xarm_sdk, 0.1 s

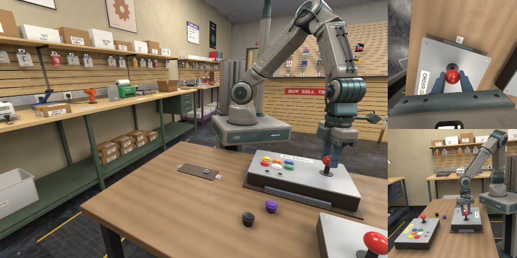R 477 135 109, 0 1 -100, 98 -22 0, 33. Base. Camera 929 -351 391, -95 10 -31, 11 99 -2
arm.set_servo_cartesian([476.6, 134.6, 108.8, 179.9, -0.6, 77.4])
arm.set_gripper_position(256)
base.move(0.0, 0.0, 0.0)

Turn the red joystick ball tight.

arm.set_servo_cartesian([476.6, 135.6, 107.8, 180.1, -0.4, 47.5])
arm.set_gripper_position(218)
